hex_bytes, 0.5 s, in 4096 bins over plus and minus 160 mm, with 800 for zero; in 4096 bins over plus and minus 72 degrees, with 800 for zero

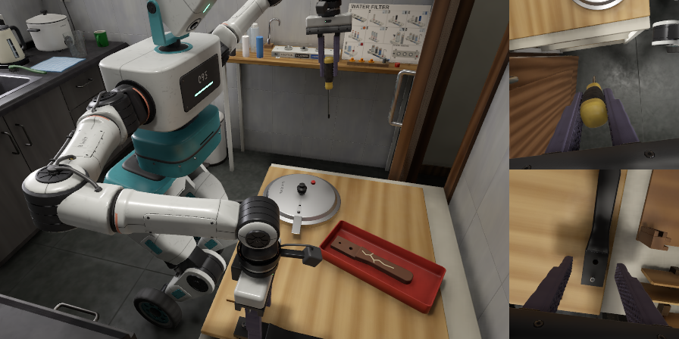R -6 617 360, -1 100 1, -27 1 -96, 62. L 223 392 1044, 8 99 -12, -96 11 26, 29. Base. Camera 686, -2 59 81, 100 3 0

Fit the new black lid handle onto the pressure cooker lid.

7FA8188627F68087F9938800800800800800800FF7800800800
